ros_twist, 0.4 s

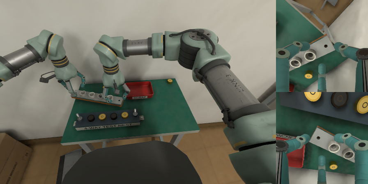R 508 39 69, 0 0 -100, 35 94 0, 59, tips 0 -37 147, 33 19 147, -32 18 146. L 583 248 68, 0 0 -100, 35 94 0, 59, tips 0 38 147, 33 -18 147, -33 -19 146. Base. Camera 106 -10 502, 68 -10 -72, -14 -99 0

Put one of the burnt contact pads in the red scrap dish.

right_twist: {linear: {x: -0.003, y: -0.013, z: 0.003}, angular: {x: 0.00, y: 0.00, z: 0.00}}
right_gripper: {position: 0.059}
right_thumb: {thumb_x: 0.000, thumb_y: 0.000, thumb_z: 0.000}
right_index: {index_x: 0.000, index_y: 0.000, index_z: 0.000}
right_middle: {middle_x: 0.000, middle_y: 0.000, middle_z: 0.000}
left_twist: {linear: {x: -0.007, y: -0.004, z: 0.001}, angular: {x: 0.00, y: 0.00, z: 0.00}}
left_gripper: {position: 0.058}
left_thumb: {thumb_x: 0.000, thumb_y: -0.004, thumb_z: 0.000}
left_index: {index_x: -0.006, index_y: 0.001, index_z: 0.000}
left_middle: {middle_x: 0.004, middle_y: 0.003, middle_z: 0.000}
cmd_vel: {linear: {x: 0.000, y: 0.000}, angular: {z: 0.000}}
